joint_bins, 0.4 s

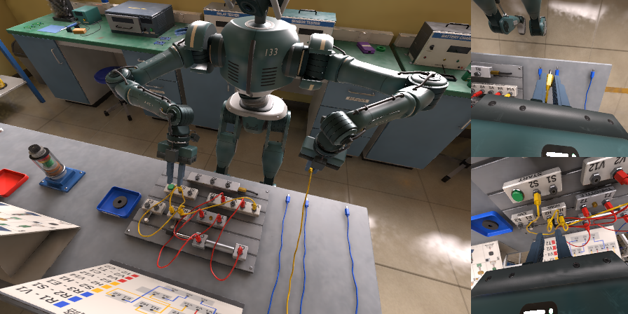R joints 76 43 -83 114 50 -82 72, 514 -148 139, 53 0 -85, 0 100 0, 23. L joints 103 60 -101 111 107 -94 42, 378 261 181, -23 -4 -97, 14 99 -7, 13. Torso joints 387. Base. Camera 860 141 710, -65 -17 -74, -27 96 1

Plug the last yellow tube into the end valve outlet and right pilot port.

126 131 128 148 124 125 134 129 154 160 152 171 117 135 131 0 128 128 128 128
